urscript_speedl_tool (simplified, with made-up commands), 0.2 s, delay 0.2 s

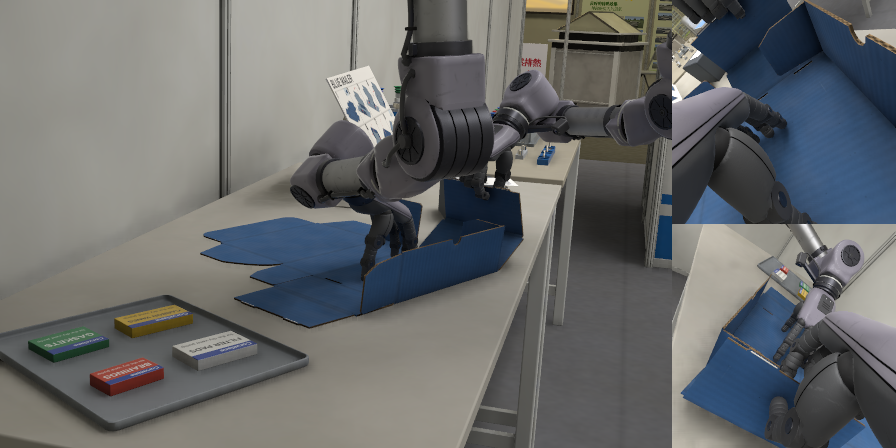R 256 325 1502, -14 98 -13, -72 -19 -67, 2, tips 16 28 111, 21 44 107, 5 45 64, -12 42 56, -28 40 51. L 96 407 1379, 1 100 3, -64 3 -77, 96, tips 15 10 123, 26 -105 124, 5 -106 125, -16 -106 122, -40 -102 103. Base. Camera 1242, 1 24 97, 100 -3 0

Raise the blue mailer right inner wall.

right: speedl(in_tool([0.003, 0.153, -0.001, -0.19, 0.02, 0.00]), a=5)
right: rq_move(255)
right: set_thumb([-0.005, -0.001, 0.002])
right: set_index([-0.004, -0.001, -0.010])
right: set_middle([0.000, 0.000, 0.000])
right: set_ring([0.000, 0.000, 0.000])
right: set_little([0.000, 0.000, 0.000])
left: speedl(in_tool([0.000, 0.000, 0.000, 0.00, 0.00, 0.00]), a=5)
left: rq_move(1)
left: set_thumb([0.000, 0.000, 0.000])
left: set_index([0.000, 0.000, 0.000])
left: set_middle([0.000, 0.000, 0.000])
left: set_ring([0.000, 0.000, 0.000])
left: set_little([0.000, 0.000, 0.000])
set_base([0.000, 0.000, 0.00])
